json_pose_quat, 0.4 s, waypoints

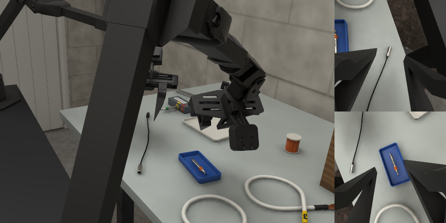R 475 -145 932, 12 58 -80, 97 -25 -4, 40. L 376 -19 926, -30 -54 -79, -89 45 3, 40. Camera 15 -708 1264, 48 79 -39, 86 -50 5
{"right": {"position": [0.475, -0.145, 0.932], "rotation": [0.206, -0.754, -0.578, -0.235], "gripper": 0.040}, "left": {"position": [0.376, -0.019, 0.926], "rotation": [0.287, 0.499, -0.803, 0.158], "gripper": 0.040}}

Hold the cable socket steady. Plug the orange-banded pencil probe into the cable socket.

{"right": {"position": [0.483, -0.121, 0.888], "rotation": [0.183, -0.741, -0.618, -0.187]}, "left": {"position": [0.366, -0.039, 0.890], "rotation": [0.246, 0.485, -0.830, 0.119]}}
